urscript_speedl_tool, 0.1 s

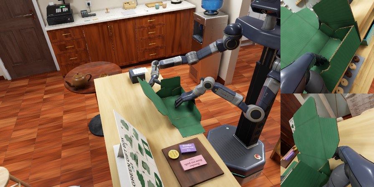R 70 852 1158, 50 39 -78, -86 12 -49, 96, tips 17 -8 123, 21 106 124, 4 107 125, -12 107 122, -27 104 103. L 240 901 1046, -6 100 1, 97 6 -22, 96, tips 16 8 123, 21 -106 124, 4 -106 125, -13 -107 122, -28 -104 102. Base. Camera 914, -4 60 80, 100 7 0

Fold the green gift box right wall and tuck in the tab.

speedl(in_tool([0.003, -0.104, 0.044, 0.06, 0.02, -0.08]), a=5) # right
rq_move(0) # right
set_thumb([0.000, 0.000, 0.000]) # right
set_index([0.000, 0.000, 0.000]) # right
set_middle([0.000, 0.000, 0.000]) # right
set_ring([0.000, 0.000, 0.000]) # right
set_little([0.000, 0.000, 0.000]) # right
speedl(in_tool([0.000, 0.000, 0.000, 0.00, 0.00, 0.00]), a=5) # left
rq_move(3) # left
set_thumb([0.000, 0.000, 0.000]) # left
set_index([0.000, 0.000, 0.000]) # left
set_middle([0.000, 0.000, 0.000]) # left
set_ring([0.000, 0.000, 0.000]) # left
set_little([0.000, 0.000, 0.000]) # left
set_base([0.000, 0.000, 0.00])
